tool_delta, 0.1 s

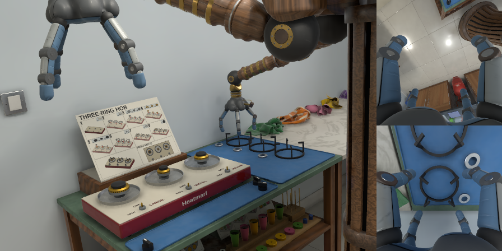R 227 570 2035, 0 100 0, -100 0 10, 155, tips 0 -87 179, 87 0 179, 0 87 179, -87 0 179. L -190 80 719, 0 100 0, 51 0 86, 195, tips 0 110 179, 110 0 179, 0 -110 179, -110 0 179. Base. Camera 661, -2 25 97, 100 10 0

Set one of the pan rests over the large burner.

R498502521500500500493t500509500i495500500m500496500r505500500 L500500500 B500500500
